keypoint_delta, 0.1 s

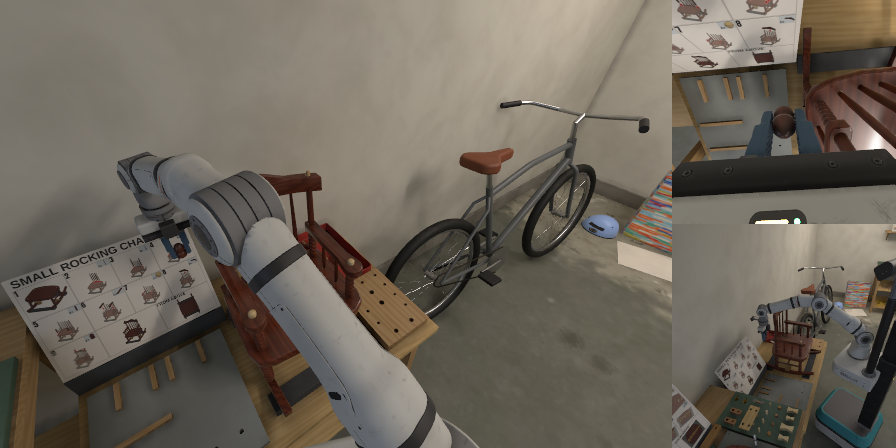R -393 532 537, 1 100 0, 82 -1 58, 23. Base. Camera 907, 0 64 77, 100 0 0

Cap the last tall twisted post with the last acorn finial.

R517457533518499514481500487 B500500500
